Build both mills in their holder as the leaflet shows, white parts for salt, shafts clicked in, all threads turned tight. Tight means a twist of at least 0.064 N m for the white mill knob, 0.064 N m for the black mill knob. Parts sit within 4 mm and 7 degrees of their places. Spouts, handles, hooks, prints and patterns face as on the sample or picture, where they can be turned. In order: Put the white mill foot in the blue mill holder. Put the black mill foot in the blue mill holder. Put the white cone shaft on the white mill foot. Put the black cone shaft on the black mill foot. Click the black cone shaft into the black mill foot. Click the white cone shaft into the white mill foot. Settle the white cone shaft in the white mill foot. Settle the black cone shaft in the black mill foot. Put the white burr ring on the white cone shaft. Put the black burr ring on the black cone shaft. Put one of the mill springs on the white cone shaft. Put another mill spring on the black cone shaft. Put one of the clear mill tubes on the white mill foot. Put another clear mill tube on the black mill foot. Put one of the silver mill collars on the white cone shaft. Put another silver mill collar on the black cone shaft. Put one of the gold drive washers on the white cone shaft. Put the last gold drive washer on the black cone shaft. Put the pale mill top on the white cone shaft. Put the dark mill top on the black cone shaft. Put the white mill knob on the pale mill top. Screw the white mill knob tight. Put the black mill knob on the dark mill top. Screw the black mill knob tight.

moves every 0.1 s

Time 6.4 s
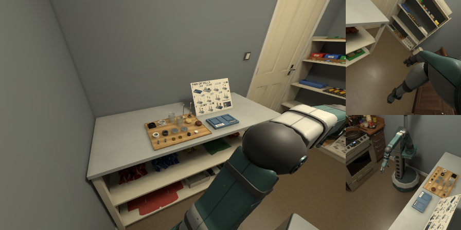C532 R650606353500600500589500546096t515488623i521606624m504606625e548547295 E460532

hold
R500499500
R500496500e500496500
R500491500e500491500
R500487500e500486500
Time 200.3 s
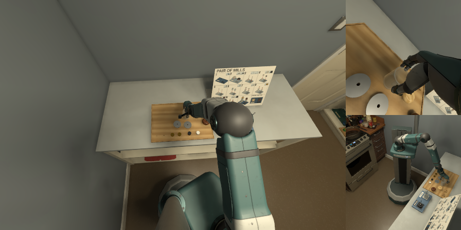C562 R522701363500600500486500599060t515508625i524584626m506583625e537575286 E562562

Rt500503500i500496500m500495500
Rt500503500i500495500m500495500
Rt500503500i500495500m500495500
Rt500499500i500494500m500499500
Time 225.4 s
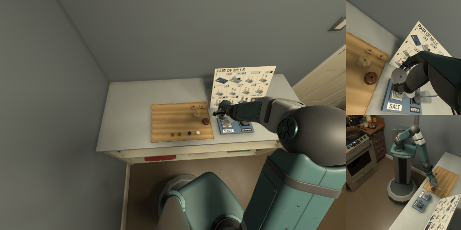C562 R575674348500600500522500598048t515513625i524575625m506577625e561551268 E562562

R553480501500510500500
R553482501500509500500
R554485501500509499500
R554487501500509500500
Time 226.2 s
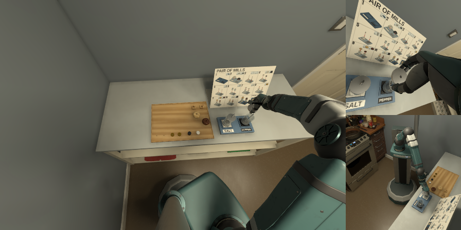C562 R618662351499600500547501588048t515513625i524575625m506577625e576553264 E562562

R531493500500504499500
R520496500500503500500
R510498499
hold
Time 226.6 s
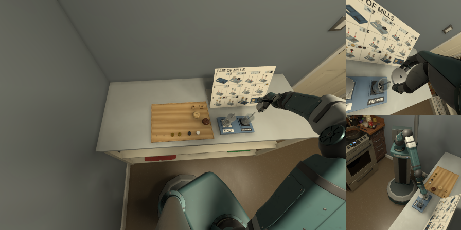C562 R627660351499600499552501586048t515513625i524575625m506577625e580554264 E562562

R501499499501500499500
hold
R500500500500500500500
R500500500
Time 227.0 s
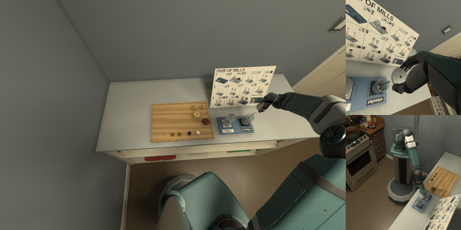C562 R628660351500600500552500586048t515513625i524575625m506577625e580554263 E562562

hold
hold
R500506500
R500514500
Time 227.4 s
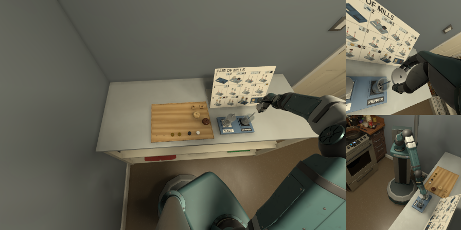C562 R628661351500600500552500586048t515513625i524575625m506577625e580555264 E562562

R500523501
R500527501
R500524501
R500519500
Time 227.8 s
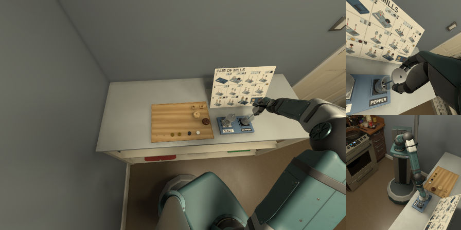C562 R628672351500600500551500586048t515513625i524575625m506577625e582560267 E562562

R500512500
R500507499
R500503500
hold
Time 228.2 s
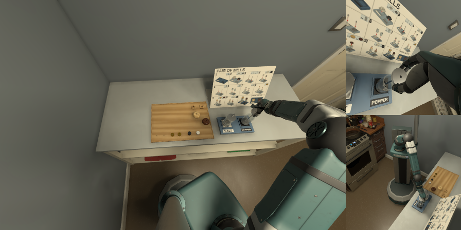C562 R628675351500600500551500586048t515513625i524575625m506577625e583562269 E562562

hold
hold
R500506499
R500513499
R500522500
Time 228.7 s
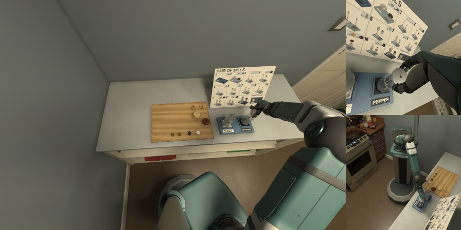C562 R628678351500600500551500586048t515513625i524575625m506577625e584563270 E562562

R500526500
R500524500
R500517500
R500511500
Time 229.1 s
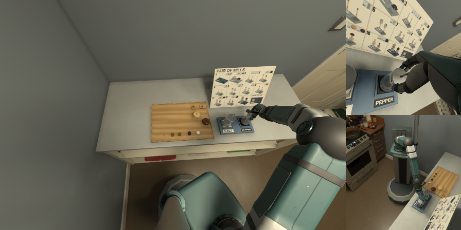C562 R628687351500600500551500586048t515513625i524575625m506577625e585569273 E562562

R500507499
R500503500
hold
R500500500
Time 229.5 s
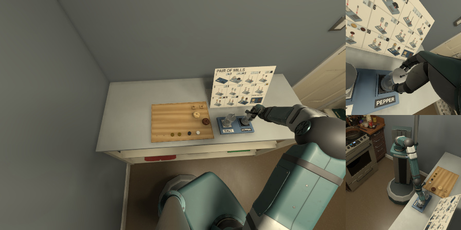C562 R628689351500600500551500586048t515513625i524575625m506577625e586571274 E562562

hold
Rt501511499i500495500m500495499
Rt500504500i500498500m500498500
Rt500499500i500501500m500501500
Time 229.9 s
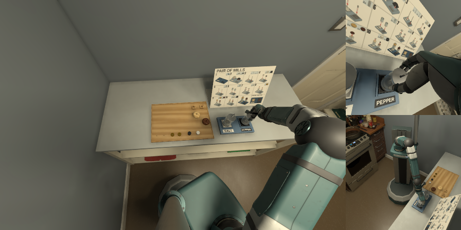C562 R628689351500600500551500586049t515513625i524575626m506578626e586571274 E562562

Rt500497500i500503500m500503500
Rt500495500i500505500m500505500
Rt500492500i500511500m500509500
Rt500496500i500509500m500506500
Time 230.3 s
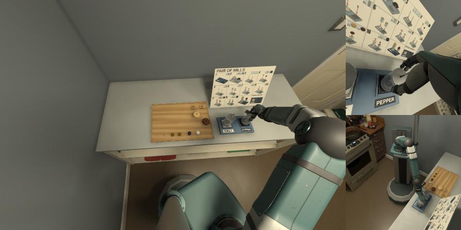C562 R628689351500600500551500586062t515507625i524583626m506585626e586571274 E562562

Rt500499500
R500499500i500501500
R500493500
R500485499
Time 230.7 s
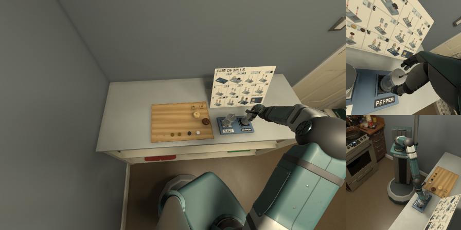C562 R628687351500600500551500586064t515507625i524586626m506586626e586570273 E562562

R500474499
R497467499
R483470497500498500500
R468477494500496501500
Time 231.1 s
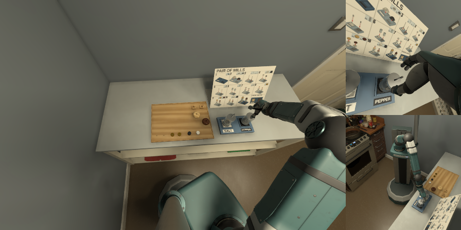C562 R623675350500600500550500587064t515507625i524586626m506586626e582562269 E562562

R456486492500495501500
R449492491500494501500
R446495491501494501500
R446496491500493502500
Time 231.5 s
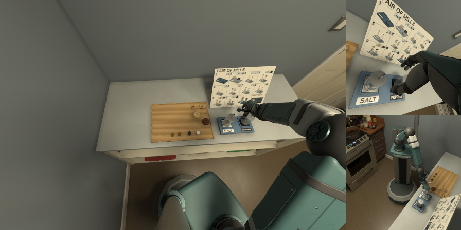C562 R602671346499600501542499591064t515507625i524586626m506586626e573553266 E562562

R445500491500493502500
R445505492500493502500
R446511492500492501500
R447515492500492501500
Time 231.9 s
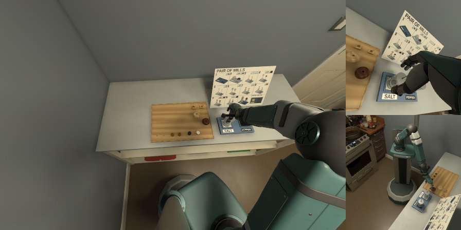C562 R581674342497600501532500595064t515507625i524586626m506586626e564549265 E562562

R448518491500492502500
R448519491500492502500
R448520492501491501500
R448520492501491501500
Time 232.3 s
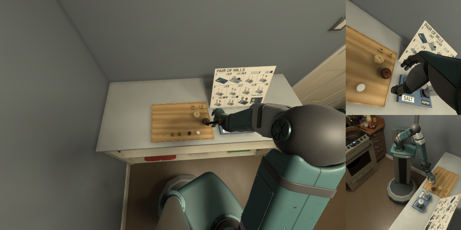C562 R560682338495600502520499598064t515507625i524586626m506586626e556551268 E562562

R448520492500491502500
R448520491500491502500
R448519491500490501500
R448519491500490501500
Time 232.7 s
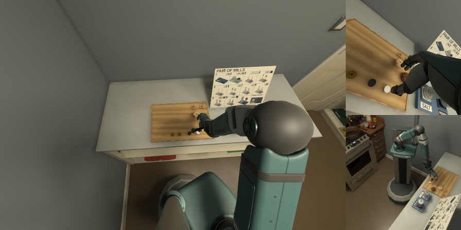C562 R539691334493600500506500600064t515507625i524586626m506586626e547555273 E562562

R448519491500490502500
R448520491500490502500
R447520491500490502500
R448519491500490502500
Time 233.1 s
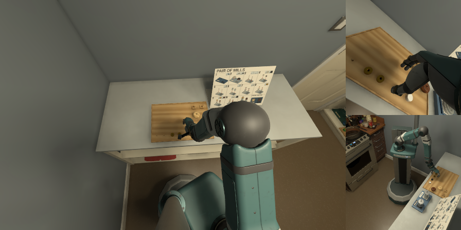C562 R517699330491600499491500600064t515507625i524586626m506586626e535561277 E562562

R452518492500491501500
R457516492500492501500
R468512494500494501500
R478507495500496501500
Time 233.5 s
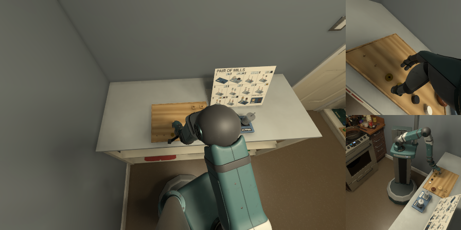C562 R502705327490599498481500598064t515507625i524586626m506586626e525568279 E562562

R489503497
R496501499
hold
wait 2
Rt500498500i499503500m500495498
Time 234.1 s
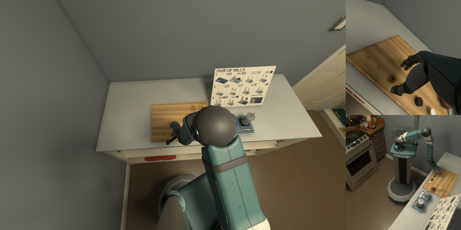C562 R500706326490599498480500598064t515507625i524586626m506586626e523569279 E562562

Rt500492500i496510500m499481490
Rt500486499i494516499m499462470
Rt500483498i493516498m500464455
Ri495510498m501478461
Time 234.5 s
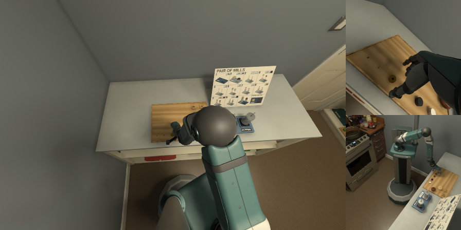C562 R500706326490599498480500598066t515495624i519602625m505550598e523569279 E562562

Ri497504499m501493477
hold
Rm500499497
Rt500501501i500499501
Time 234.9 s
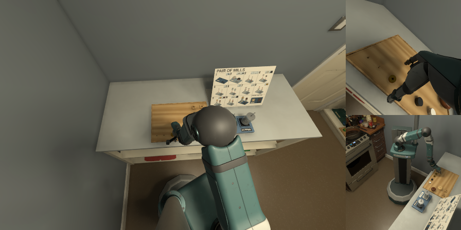C562 R500706326490599498480500598071t515488623i516605624m506543575e523569279 E562562

Rt500516501i499488501
R500501500t500517498
R499502500i500486496
R499503500t500509492i500487488
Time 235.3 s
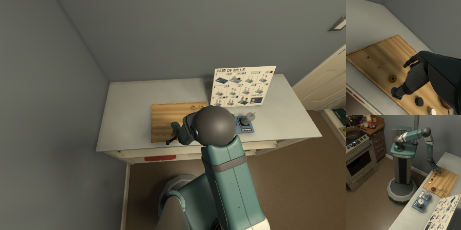C562 R500706326490599498480500598046t515505622i515589623m506543574e523569279 E562562

R498505499500499500500t501511485i501486483
R498506499t501512486i501489487
R498507499t501511490i501491493
R498508499t499501499i500499499m500500499
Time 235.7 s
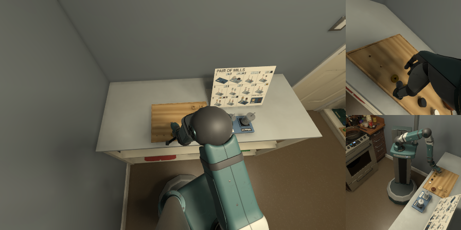C562 R499709326490599498479500598026t517518607i516575608m506543574e522571280 E562562

R498509499t500501499i501497500m500501500
R498509500500499500500t500501499i500498499
R498508500t501506497i501495498m500500498
R499508500t500501499i500499499m500499500
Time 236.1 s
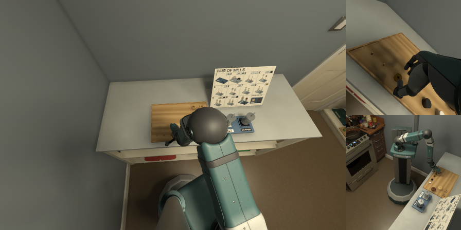C562 R498713326490599497478500598022t517521606i517572607m506544573e521574281 E562562

R500507500t500502499i500497499m500500499
R500507500t500499501i500501501m500500501
R500506500t500501500i500498500
R500506500i500502501m500500501
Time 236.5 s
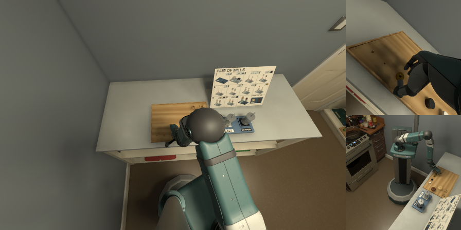C562 R498716326490599497478500598021t517521606i517571607m506543574e520577283 E562562

R500506500
R501506499
R501505499
R500505500
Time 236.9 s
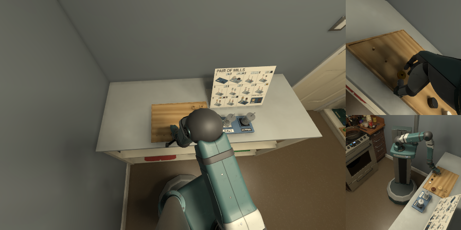C562 R498718326490599497478500598021t516522606i517573608m506544574e520579283 E562562

R500505500
R500504500
R500503500
hold
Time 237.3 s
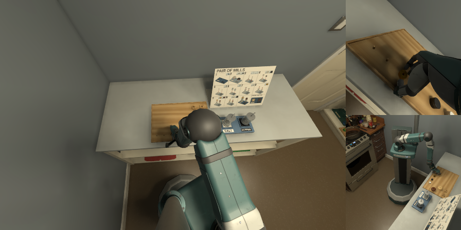C562 R498720326490599497478500598022t516522606i517573608m506544574e520581284 E562562

R500501500
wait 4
Rt500499501i499500500
hold
hold
Rt501505500i500495500
R501502499
Ri501495500
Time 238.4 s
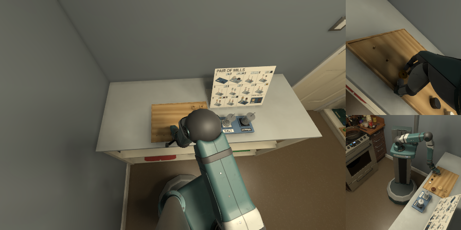C562 R498720326490599497478501598017t517524607i517569608m506544574e519581284 E562562

Ri501495500
Ri500495500
Rt500503500i500495500
Rt500503500i500495500
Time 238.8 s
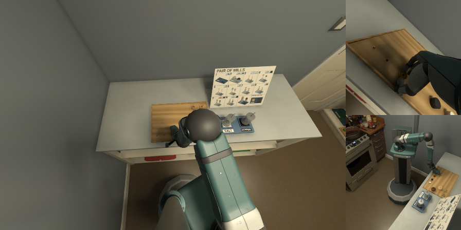C562 R498720326490599497478500598013t517526606i518564608m506543574e520581284 E562562

Ri500499500
Rt500501499i500499499m500500499
Rt500503498i500497498m500500497
R500500500t500502499
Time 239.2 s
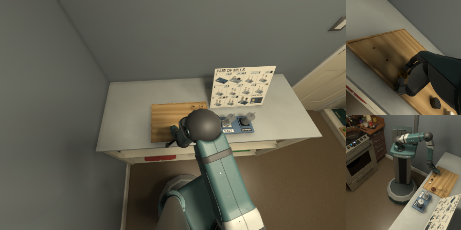C562 R498720326490599497478500598011t517527606i518564607m506544572e520581284 E562562

R501494500t500503499i501496499m500500497
R505487501500501500500m500500497
R517480504500504500500t500501500m500500497
R530476506500507500500t499500500i500497499m500500497
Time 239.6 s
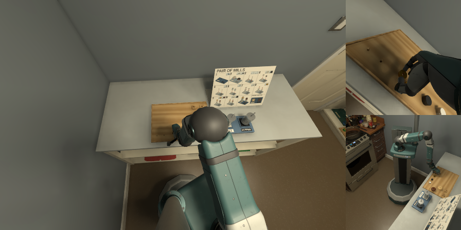C562 R503714327490599498482500598011t518528606i518564608m506544569e522577283 E562562

R541477508500509500500
R547478509500511500500
R549479510500512500500
R550479510500511500500
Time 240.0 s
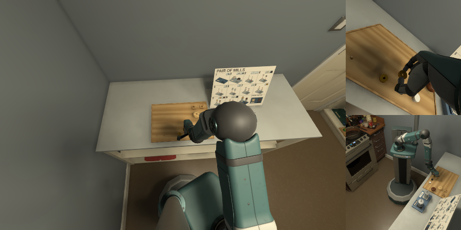C562 R522705331489599500498500600011t517527607i518564608m506544567e534568282 E562562

R551479510500511499500
R551478510500511500500
R551478510500511500500
R551479510500511500500t500501499i500496498
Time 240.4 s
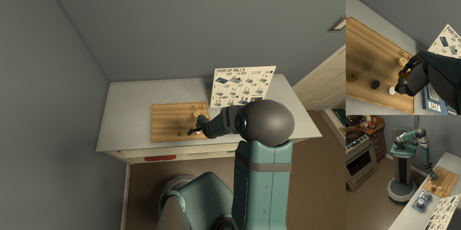C562 R542696336489599501514500599011t517527607i518564608m506544567e546561278 E562562

R551479509500511500500
R551479509500511500500
R551479510500510499500
R551479510500510499500i501497499
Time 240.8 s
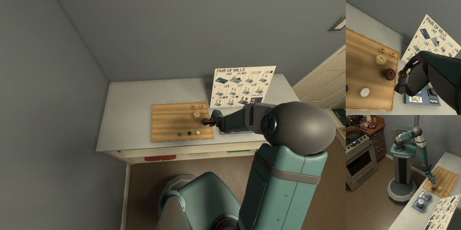C562 R562687341490599503529500596011t517527606i518564608m506544567e556556273 E562562

R551478509500510500500m500500501
R550478509500510500500
R550479509500509499500
R549480509500508499500
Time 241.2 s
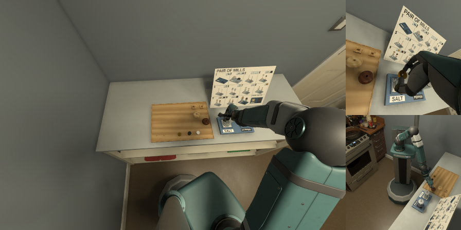C562 R583678345490599504542500591011t517527606i518564608m506544568e564553269 E562562

R543482508500507500500
R534486506500506500500
R522491503
R512495501500502499500
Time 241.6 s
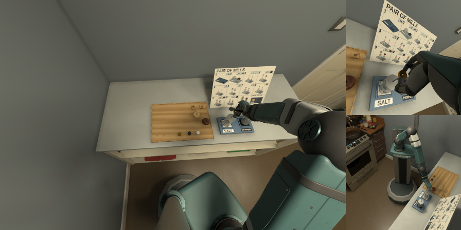C562 R594673348491599505548500588011t517527606i518564608m506544568e569552266 E562562

R506498500
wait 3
R500500500500500500500
hold
hold
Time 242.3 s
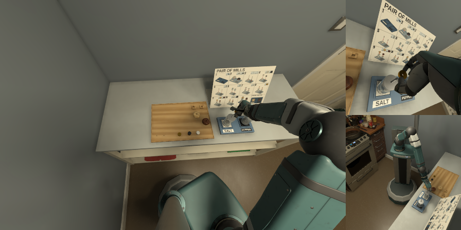C562 R596673348491599505549500587011t517527606i518564608m506544568e570552266 E562562

R500506500
R500512500
R500515500
R500514500
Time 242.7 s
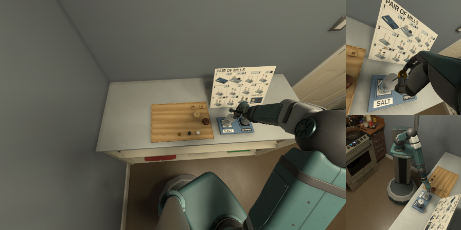C562 R595677348491599505549500587011t517527606i518564608m506544568e570554268 E562562

R500510500
R501507500
hold
R500501500
